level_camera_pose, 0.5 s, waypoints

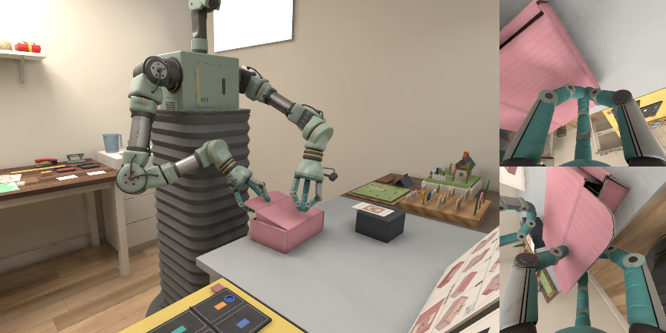R 42 348 959, 68 71 -20, -49 64 59, 46, tips 0 -33 147, 26 15 146, -26 15 146. L 163 328 861, -20 95 -23, 75 0 -66, 0, tips 0 9 143, 7 0 142, -4 -1 143. Base. Camera 1236, 0 22 97, 100 -1 0
R510587490568571480451564559046t500500500i500500500m500500500 L541582465480595477575500434000t500500500i500500500m500500500 B500500500

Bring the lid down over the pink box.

R510590490568571480451564559046t500500499 L536585470479595477575500434002t500501500i501499501m501499499
